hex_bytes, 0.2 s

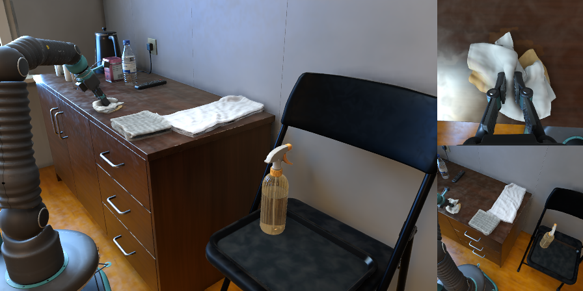R -461 425 1377, 34 88 33, 68 1 -73, 11. Camera 1127, 0 41 91, 100 0 0

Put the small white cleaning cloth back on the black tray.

87D98B7C6800800801EFC
